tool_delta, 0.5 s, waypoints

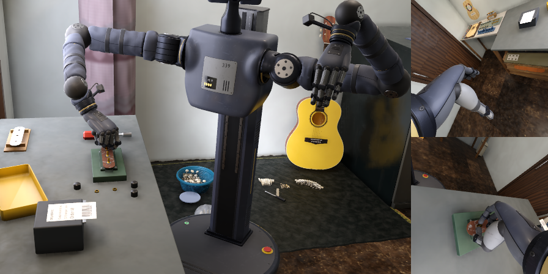R -279 701 1456, -1 100 0, 90 1 -44, 2, tips 18 34 106, 18 57 108, 7 45 62, -10 43 56, -22 42 51. L 326 394 1217, 0 100 0, 45 0 89, 96, tips 15 12 123, 21 -106 124, 4 -106 125, -13 -107 122, -28 -104 102. Camera 740, 2 40 92, 100 -6 0

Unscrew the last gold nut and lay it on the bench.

R503501502499500376499t501506497i501495497m500500501r500500500l500500500 L500500500500500500500
